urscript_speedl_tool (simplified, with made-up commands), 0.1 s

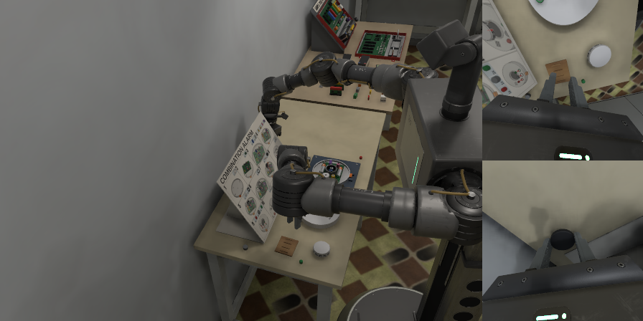R 6 1193 1473, -12 98 -12, 72 0 -69, 44. L 79 1119 970, 0 100 0, 61 0 -79, 26. Base. Camera 1227, -6 65 76, 100 9 0

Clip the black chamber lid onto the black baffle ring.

right: speedl(in_tool([0.134, 0.171, -0.066, 0.00, 0.00, 0.00]), a=5)
right: rq_move(171)
left: speedl(in_tool([0.000, 0.000, 0.000, 0.00, 0.00, 0.00]), a=5)
left: rq_move(195)
set_base([0.000, 0.000, 0.00])
